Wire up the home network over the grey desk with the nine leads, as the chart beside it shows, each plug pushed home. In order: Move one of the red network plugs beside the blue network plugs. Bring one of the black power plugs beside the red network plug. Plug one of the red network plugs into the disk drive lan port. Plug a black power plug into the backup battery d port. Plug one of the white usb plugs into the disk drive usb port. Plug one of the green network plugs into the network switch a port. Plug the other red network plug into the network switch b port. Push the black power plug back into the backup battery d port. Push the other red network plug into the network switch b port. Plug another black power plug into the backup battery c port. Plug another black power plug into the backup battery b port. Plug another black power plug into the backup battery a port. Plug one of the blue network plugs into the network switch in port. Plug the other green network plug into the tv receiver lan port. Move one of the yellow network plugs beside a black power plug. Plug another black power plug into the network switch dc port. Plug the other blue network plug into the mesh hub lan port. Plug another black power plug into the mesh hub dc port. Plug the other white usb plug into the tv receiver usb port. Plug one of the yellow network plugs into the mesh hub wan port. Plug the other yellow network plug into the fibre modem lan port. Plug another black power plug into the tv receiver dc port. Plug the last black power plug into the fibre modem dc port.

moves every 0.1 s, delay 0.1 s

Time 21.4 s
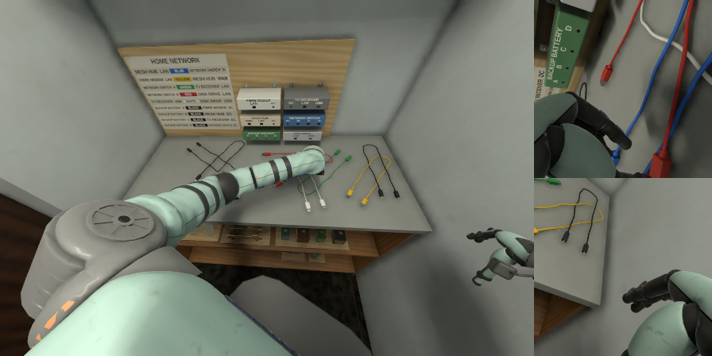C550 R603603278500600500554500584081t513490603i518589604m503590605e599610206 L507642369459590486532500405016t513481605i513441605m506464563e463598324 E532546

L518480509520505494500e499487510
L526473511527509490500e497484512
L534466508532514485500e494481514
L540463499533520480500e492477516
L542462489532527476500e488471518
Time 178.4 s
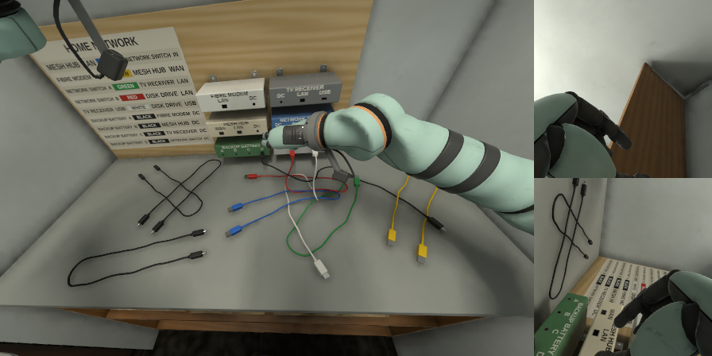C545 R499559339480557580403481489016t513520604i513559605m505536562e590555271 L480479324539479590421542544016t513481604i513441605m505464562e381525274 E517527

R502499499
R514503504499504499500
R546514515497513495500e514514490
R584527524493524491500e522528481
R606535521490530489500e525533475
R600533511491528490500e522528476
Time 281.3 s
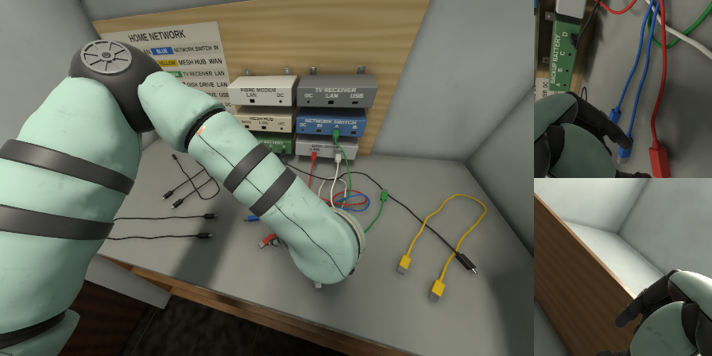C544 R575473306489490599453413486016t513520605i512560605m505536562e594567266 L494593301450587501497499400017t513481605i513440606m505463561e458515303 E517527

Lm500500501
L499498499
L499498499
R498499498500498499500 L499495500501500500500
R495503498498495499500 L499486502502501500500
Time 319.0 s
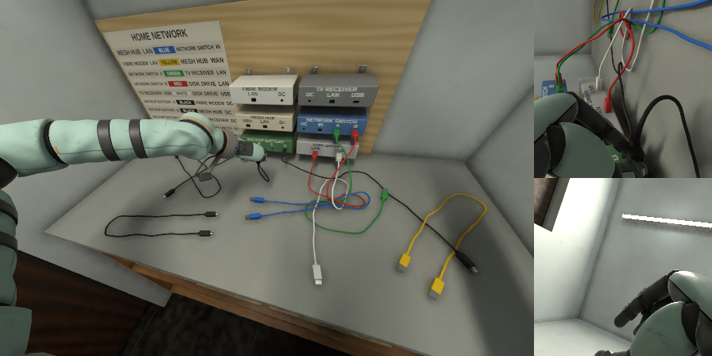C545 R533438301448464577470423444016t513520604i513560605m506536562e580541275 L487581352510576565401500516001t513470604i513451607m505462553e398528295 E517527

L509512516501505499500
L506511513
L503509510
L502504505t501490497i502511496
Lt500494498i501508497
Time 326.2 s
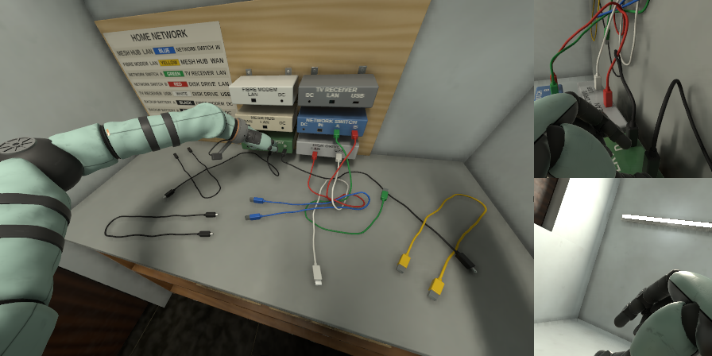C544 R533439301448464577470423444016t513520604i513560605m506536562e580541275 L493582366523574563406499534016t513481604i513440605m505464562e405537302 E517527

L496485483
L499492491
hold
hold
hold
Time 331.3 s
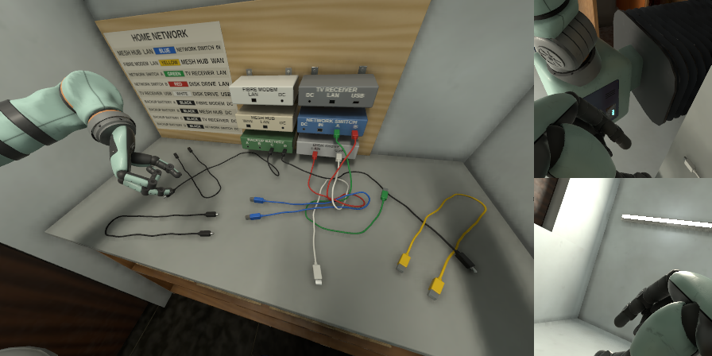C544 R533439301448464577470423444016t513520604i513560605m506536562e580541275 L449556308576565501500499600016t513480604i513440605m505464562e377532273 E517527

hold
hold
hold
L501508498
L501519498
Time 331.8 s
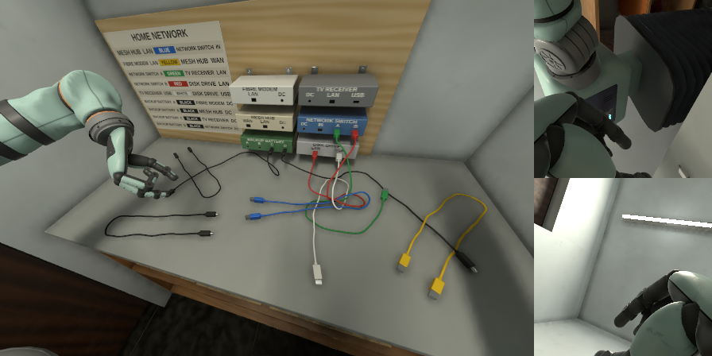C545 R533439301448464577470423444016t513520604i513560605m506536562e580541275 L448557308573568500500500600016t513480604i513440605m505464562e377532272 E517527

L500529498499500501500
L500535499
L501538499
L501539498
L500538498
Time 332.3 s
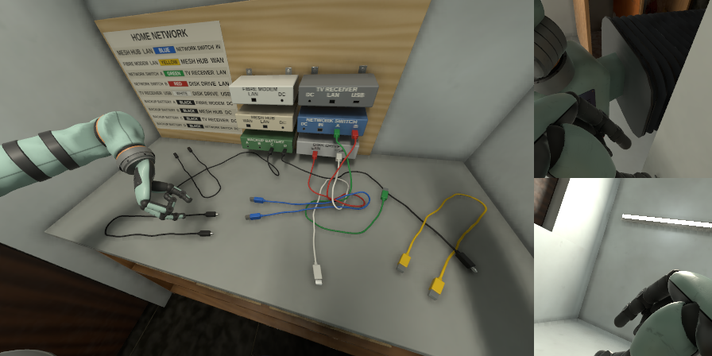C545 R533439301448464577470423444016t513520604i513560605m506536562e580541275 L448576308573568499500501600016t513480604i513440605m505464562e377536273 E517527

L500536498
L500528498
L500519498
L500508498
L501501499
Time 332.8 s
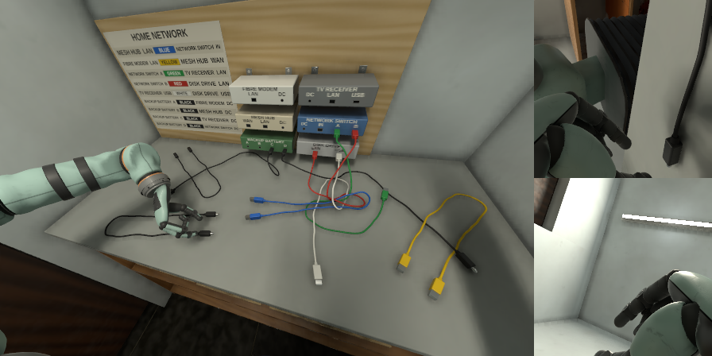C545 R533439301448464577470423444016t513520604i513560605m506536562e580541275 L448593307573568499500501600016t513480604i513440605m505464562e377542275 E517527

hold
hold
L501504498
L501510498500501500500
L501513498
L501514498501500500500
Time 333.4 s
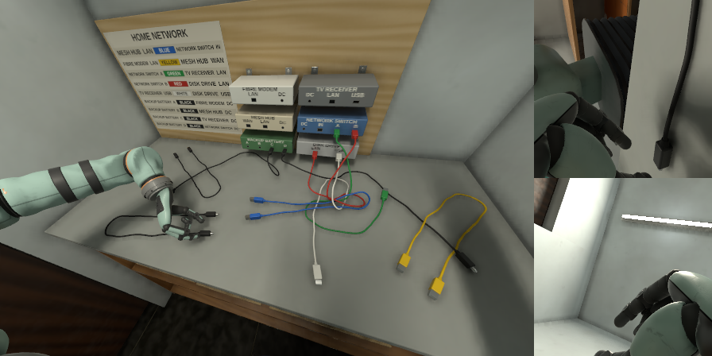C544 R533439301448464577470423444016t513520604i513560605m506536562e580541275 L448596307573568499501501600016t513480604i513440605m505464562e377544276 E517527

L501512498
L500508498
L500503499
hold
hold
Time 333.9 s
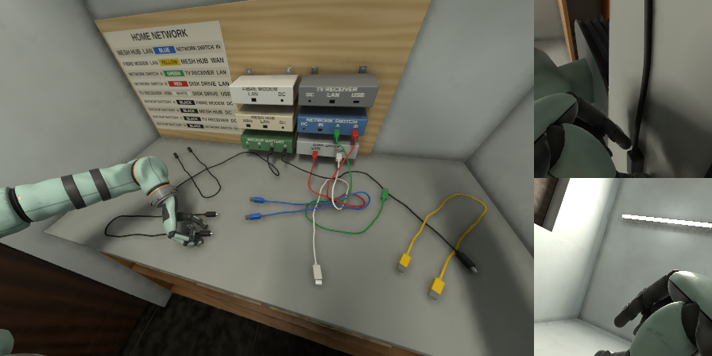C545 R533439301448464577470423444016t513520604i513560605m506536562e580541275 L448602307573568499501500600016t513480604i513440605m505464562e377547276 E517527

L501499499t500496500i500503500
L502499499
Lt500496500i500504500
Lt501496500i500504500
Li500504500
Lt500496500i500504500
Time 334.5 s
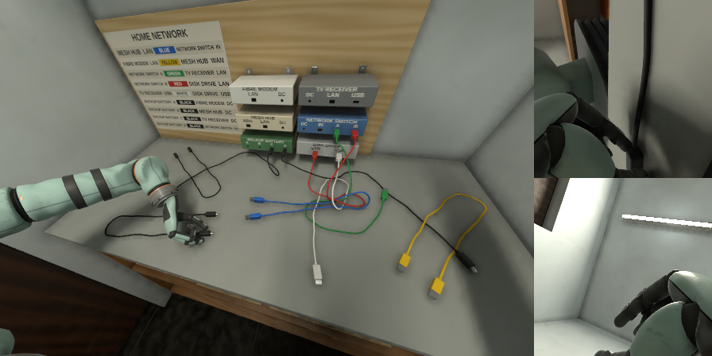C544 R533439301448464577470423444016t513520604i513560605m506536562e580541275 L449602307573568499501500600010t512476604i513444605m505464562e377547277 E517527

Lt500496500i500505500
L501497499t501496500i501505500
L501489499t501496500i501506500
L501479500500499500500t500496500i500505500
L504471505500494500500t500498499i500503499
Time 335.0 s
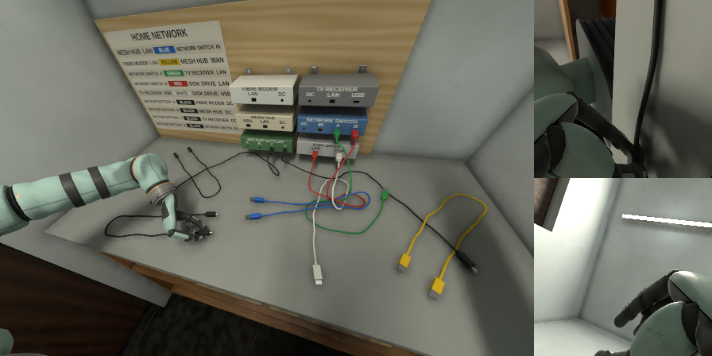C545 R533439301448464577470423444016t513520604i513560605m506536562e580541275 L449599307573568499501500600003t513471605i513449606m505464562e377546276 E517527

L509467511500487500500t501494498i501506498m500500499
L513468517500480500500t501490496i502510496m500500497
L517472522500475499500
L520479527500474499500t501489497i502511497m500500497
L522486530500473500500m500500497
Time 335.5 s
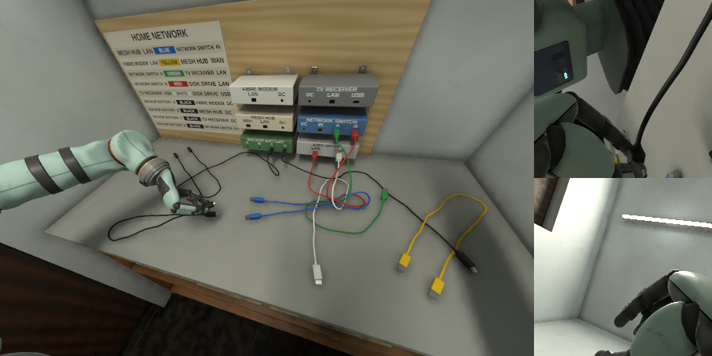C544 R533439301448464577470423444016t513520604i513560605m506536562e580541276 L455583318569569524468500595001t513470604i514451605m506464559e376539274 E517527

L525491532501473500500i501510496
L527494533501473499500m500500497
L527496533501473499500
L526497534501473500500e512505518
L526497534501472500500m500500498e516502521
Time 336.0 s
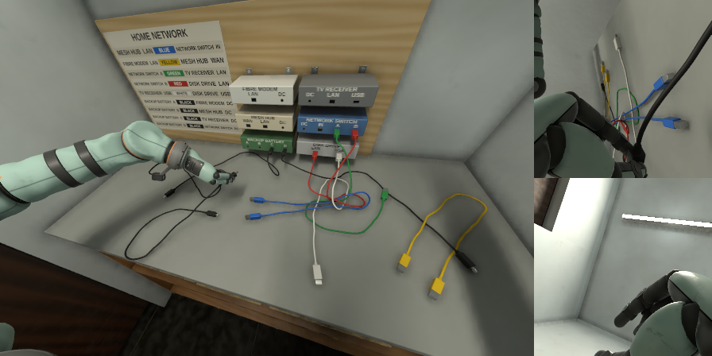C545 R533439301448464578470423444016t513520604i513560605m506536562e580541275 L468581338548569554426500567001t513470604i513451605m506464555e379543279 E517527

L526498533501473500500e517503522
L524501532501476499500
L521504532501480499500m500499499
L515508526501488500500
L509511518
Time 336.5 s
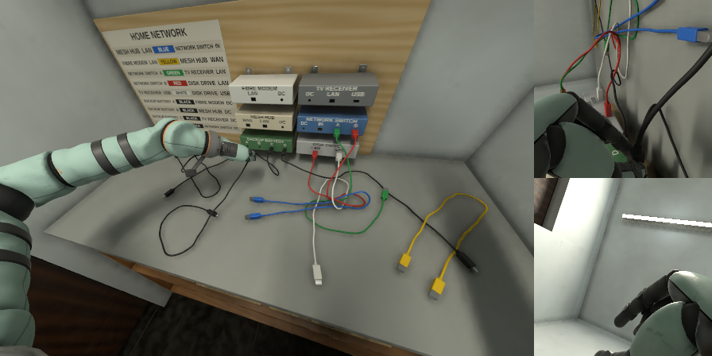C545 R533438301448464578470423444016t513520604i513560605m506536562e580541275 L480582357522569569404501530001t513470604i513451605m506463553e389544291 E517527

L505511514
L504510511501499500500
L503505505
hold
L500499499
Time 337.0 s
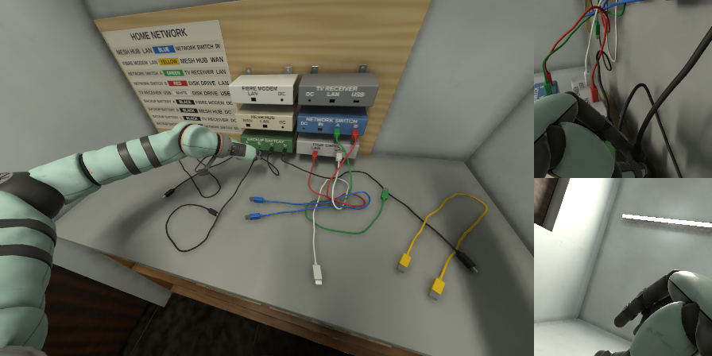C545 R533438300448464577470423444016t513520604i513560605m506536562e580541275 L482587363520569570404501527001t513470604i513451605m506463553e394549296 E517527

hold
hold
hold
hold
hold
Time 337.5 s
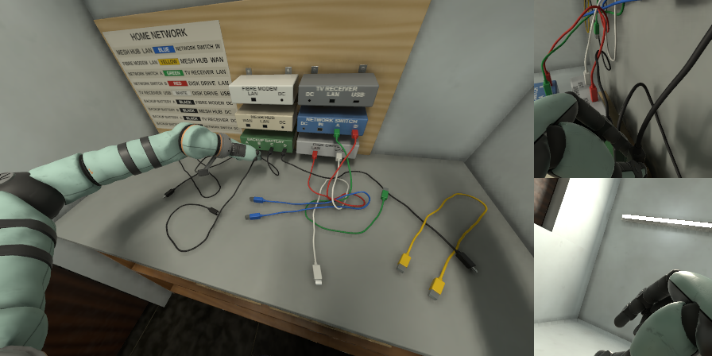C545 R533438300448464577470423444016t513520604i513560605m506536562e580541275 L482587364520568570404500527001t513470604i513451605m506463553e394549296 E517527

hold
hold
L501497503499500501500
L502496507497500502500
L503496509496500502500
L503496509496500501500
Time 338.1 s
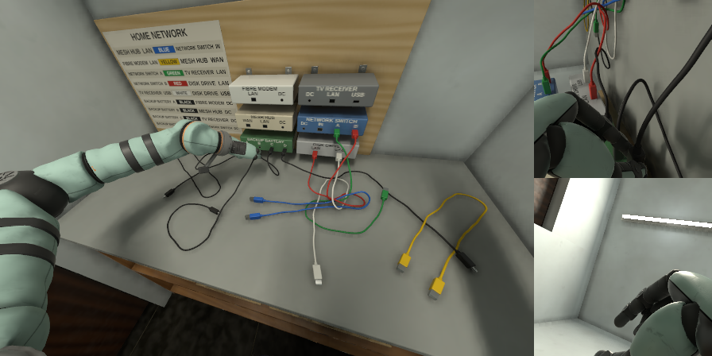C545 R533438300448464577470423444016t513520604i513560605m506536562e580541275 L482587365519570569404500527001t513470604i513451605m506463553e396549297 E517527

L503497507
L502497505
L501498503
L502498501
L502498501
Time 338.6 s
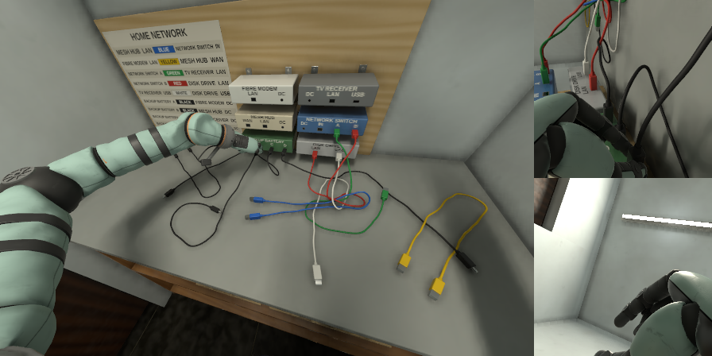C545 R533438300448464577470423444016t513520604i513560605m506536562e580541275 L483587370519573566404500527001t513470604i513451605m506463553e399550299 E517527

L501498502
L501498502
L501498501
hold
hold
